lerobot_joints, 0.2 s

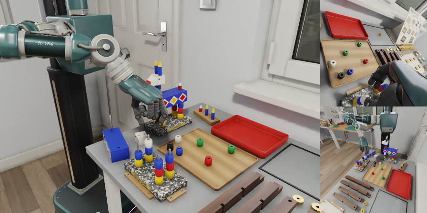R joints 116 64 -118 122 73 -50 41, 504 -163 143, 0 1 -100, 91 41 1, 27, tips 14 26 124, 24 68 125, 6 68 125, -10 40 66, -22 39 59. Torso joints 566. Camera 876 -627 457, -53 74 -41, 82 58 -1
{"j1.pos": 115.9, "j2.pos": 63.9, "j3.pos": -118.3, "j4.pos": 121.9, "j5.pos": 73.0, "j6.pos": -49.5, "j7.pos": 41.5, "grip.pos": 28, "thumb_x.pos": 14.5, "thumb_y.pos": 25.8, "thumb_z.pos": 124.2, "index_x.pos": 23.8, "index_y.pos": 67.7, "index_z.pos": 125.0, "middle_x.pos": 6.0, "middle_y.pos": 67.7, "middle_z.pos": 125.1, "ring_x.pos": -9.7, "ring_y.pos": 40.2, "ring_z.pos": 65.6, "little_x.pos": -21.6, "little_y.pos": 39.5, "little_z.pos": 58.9, "t1.pos": 565.9}

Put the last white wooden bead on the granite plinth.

{"j1.pos": 115.0, "j2.pos": 58.7, "j3.pos": -118.2, "j4.pos": 119.5, "j5.pos": 78.6, "j6.pos": -44.8, "j7.pos": 32.7, "grip.pos": 28, "thumb_x.pos": 14.6, "thumb_y.pos": 25.5, "thumb_z.pos": 124.3, "index_x.pos": 23.8, "index_y.pos": 68.2, "index_z.pos": 125.0, "middle_x.pos": 6.0, "middle_y.pos": 67.8, "middle_z.pos": 125.1, "ring_x.pos": -9.7, "ring_y.pos": 40.3, "ring_z.pos": 65.8, "little_x.pos": -21.7, "little_y.pos": 39.6, "little_z.pos": 59.1, "t1.pos": 564.5}
